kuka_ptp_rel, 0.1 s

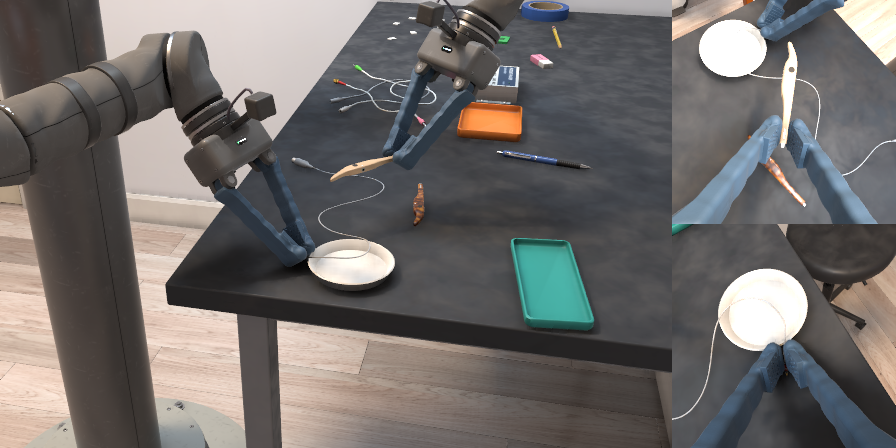R joints 39 36 -81 123 39 -109 120, 464 -110 17, 64 -3 -76, -5 -100 0, 2. L joints 64 32 -77 79 133 -91 127, 517 63 82, -30 -53 -79, -87 49 0, 6. Camera 870 -792 487, -40 78 -48, 89 46 0

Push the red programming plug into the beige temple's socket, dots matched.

R: PTP_REL {A1 0.08, A2 0.05, A3 0.45, A4 0.63, A5 0.74, A6 -0.85, A7 0.09}
R: GRIP(0.3)
L: PTP_REL {A1 0.00, A2 0.02, A3 0.00, A4 0.06, A5 -0.02, A6 0.02, A7 0.02}
L: GRIP(0.1)
